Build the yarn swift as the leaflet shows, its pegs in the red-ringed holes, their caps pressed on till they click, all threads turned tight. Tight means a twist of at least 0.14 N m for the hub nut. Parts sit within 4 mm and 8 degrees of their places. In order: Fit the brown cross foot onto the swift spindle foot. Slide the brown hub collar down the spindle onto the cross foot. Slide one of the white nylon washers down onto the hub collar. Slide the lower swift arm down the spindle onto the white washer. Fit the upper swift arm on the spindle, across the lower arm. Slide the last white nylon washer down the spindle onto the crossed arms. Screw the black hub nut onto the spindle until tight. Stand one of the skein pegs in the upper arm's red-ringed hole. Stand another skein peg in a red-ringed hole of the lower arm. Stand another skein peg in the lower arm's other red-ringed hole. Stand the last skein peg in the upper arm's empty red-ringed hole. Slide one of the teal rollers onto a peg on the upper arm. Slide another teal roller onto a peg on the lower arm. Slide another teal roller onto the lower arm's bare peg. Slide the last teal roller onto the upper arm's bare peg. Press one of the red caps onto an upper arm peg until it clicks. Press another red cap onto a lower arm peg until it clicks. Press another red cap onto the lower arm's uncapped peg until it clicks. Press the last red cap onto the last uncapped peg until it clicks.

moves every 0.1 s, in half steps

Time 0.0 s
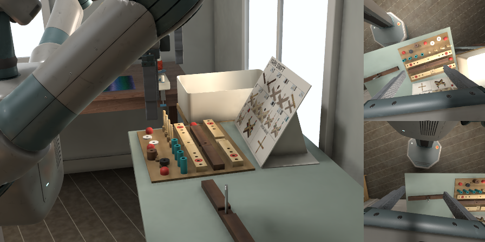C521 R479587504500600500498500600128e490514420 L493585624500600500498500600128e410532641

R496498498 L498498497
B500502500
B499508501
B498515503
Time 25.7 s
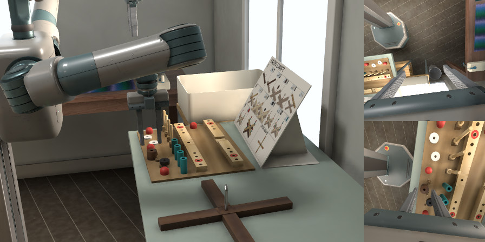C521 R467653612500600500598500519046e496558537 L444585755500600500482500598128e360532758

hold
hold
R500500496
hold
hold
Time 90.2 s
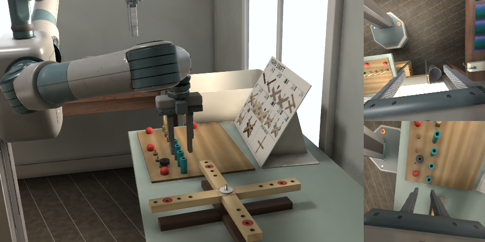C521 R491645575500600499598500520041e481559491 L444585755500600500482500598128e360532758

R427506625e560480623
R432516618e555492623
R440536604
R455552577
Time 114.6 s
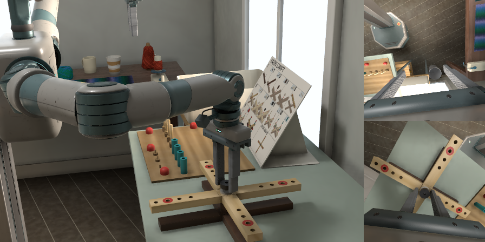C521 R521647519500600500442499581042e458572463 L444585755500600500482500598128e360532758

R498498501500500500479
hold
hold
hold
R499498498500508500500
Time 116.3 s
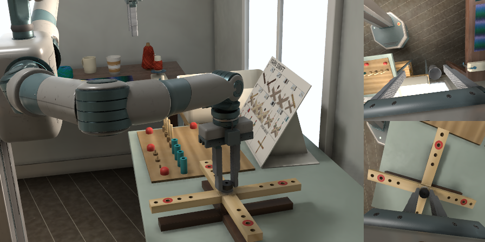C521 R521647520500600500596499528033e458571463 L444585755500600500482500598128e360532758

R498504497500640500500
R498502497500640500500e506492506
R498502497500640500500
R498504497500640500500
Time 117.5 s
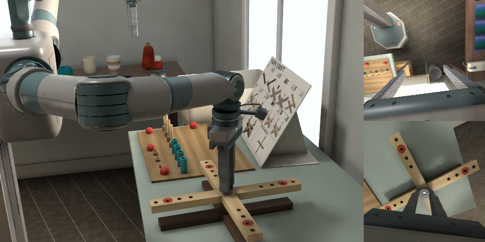C521 R522647519500600500453500412033e458569463 L444585755500600500482500598128e360532758

R496504498500640500500e501494502
R497504499500640500500
R497504499500640500500
R497504499500640500500
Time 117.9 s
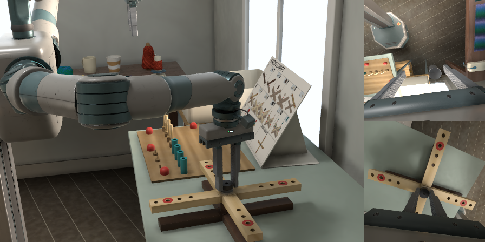C521 R521647519500600500408500461033e458568464 L444585755500600500482500598128e360532758

R497504499500640500500e501494502
R497504499500634500500
R497504499500598500500
hold
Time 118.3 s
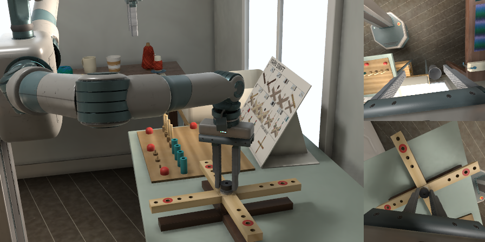C521 R521647519500600500407500536033e458567464 L444585755500600500482500598128e360532758

R497502499500522500500
hold
hold
hold
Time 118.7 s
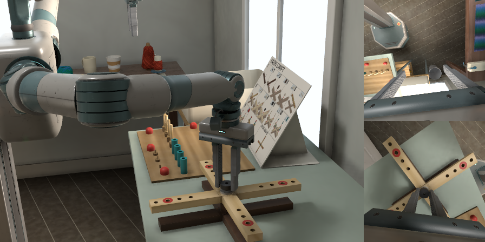C521 R521647519500600500414500550033e458567464 L444585755500600500482500598128e360532758

R497502499500498500510
R497502499500498500509
hold
hold
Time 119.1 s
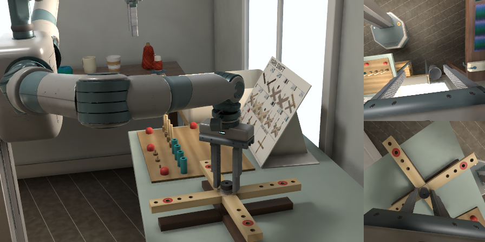C521 R521648519500600500413500550042e458567464 L444585755500600500482500598128e360532758

R499498498500476500500
R499498498500432500500
R499500498500390500500e504502502
R498500501500366500500
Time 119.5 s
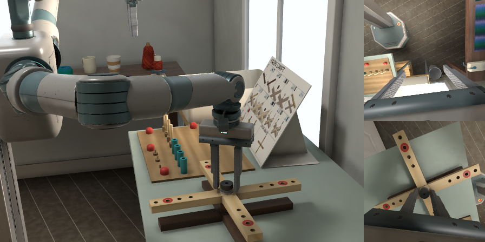C521 R521647519499600500403499523042e458568464 L444585755500600500482500598128e360532758

R498498501502358499500
R498498501502354499500e504504502
R499498498502354499500
R499498498500352500500
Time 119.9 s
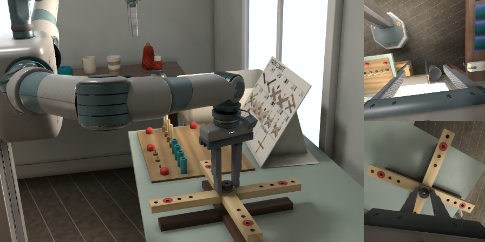C521 R521647519499600500416500446042e458568463 L444585755500600500482500598128e360532758

R499498498500352500500e504502502
R497498499500352500500
R497498499500354500500
R497498499500354500500e500500500
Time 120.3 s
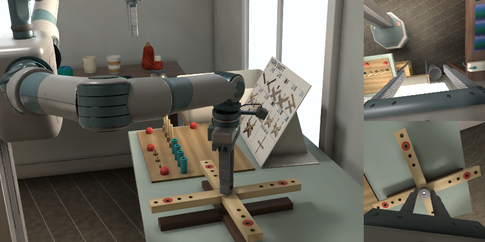C521 R521647519499600500482500402042e458569463 L444585755500600500482500598128e360532758

R497498499502352499500
R499498498502352499500
R499498498500352500500
R499498498500354500500e504502502
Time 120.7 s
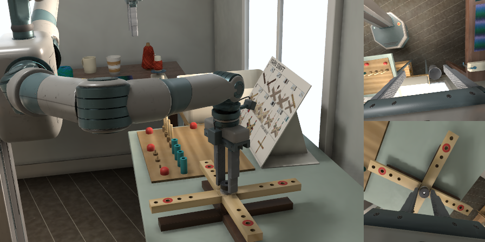C521 R521647519500600500560500420042e458570463 L444585755500600500482500598128e360532758

R497498499500354500500
R498496501502352499500
R498498501500352500500
R499498498500352500500e504504502
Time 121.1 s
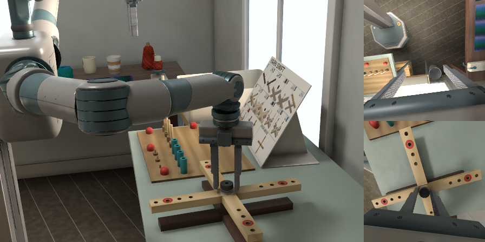C521 R521647519500600500599500490042e458571463 L444585755500600500482500598128e360532758

R499500498500354500500
R497498499500354500500
R497498499500352500500e500500500
R497498499500352500500
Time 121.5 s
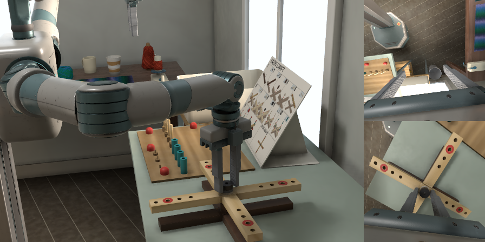C521 R521647519500600500576500566042e458572463 L444585755500600500482500598128e360532758

R498498501500352500500
R498498501500352500500
R497498499500354500500e504502502
R499498498500354500500
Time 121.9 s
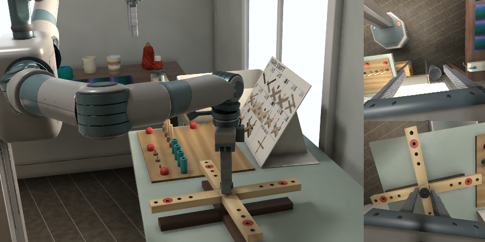C521 R521647519500600500503500600042e458572463 L444585755500600500482500598128e360532758

R499498498500378500500
R497498499500420500500
R497498499
hold
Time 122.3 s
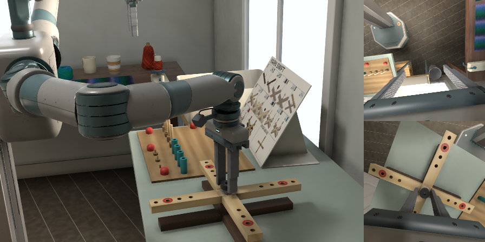C521 R521647519500600500451500587042e458573463 L444585755500600500482500598128e360532758

hold
hold
R500498500500500500479
hold
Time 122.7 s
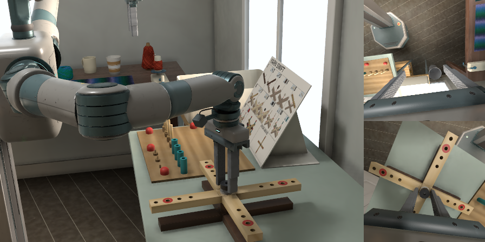C521 R521647519500600500450500587032e458573463 L444585755500600500482500598128e360532758

hold
hold
R497498499500508500500
R497500499500546500500e501494502
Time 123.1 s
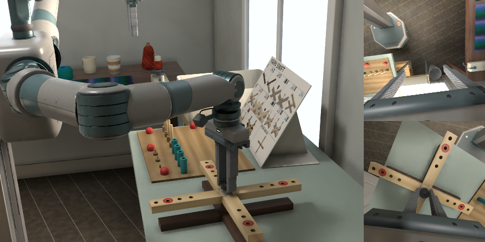C521 R521647519500600500452500588031e458573463 L444585755500600500482500598128e360532758

R497500499500590500500
R499500498500624500500
R499502498500640500500
R499502498500646500500e505496504
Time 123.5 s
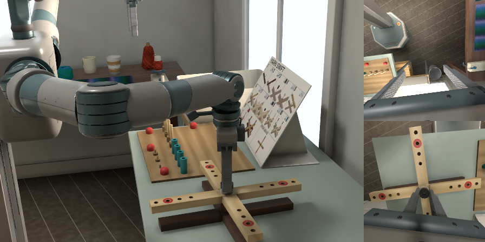C521 R521647519500600500516500599031e458572463 L444585755500600500482500598128e360532758

R499502498500646500500
R499502498500646500500
R499502498500648500500e501494502
R498502497500648500500
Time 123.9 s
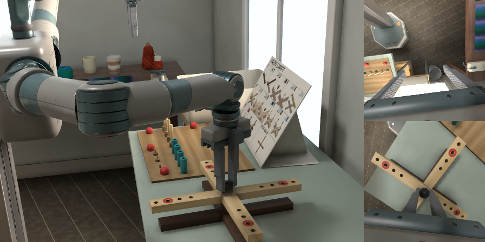C521 R521647519500600500583500556031e458571463 L444585755500600500482500598128e360532758

R498502497500648500500
R498502497500648500500
R498502497500648500500e501494502
R498504497500648500500
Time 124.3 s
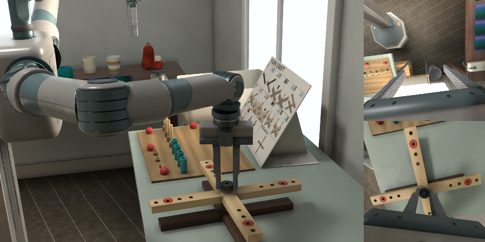C521 R522647519500600500599500487031e458571463 L444585755500600500482500598128e360532758

R496504498500648500500
R496504498500648500500
R496504498500646500500e506492506
R496504498501646502500
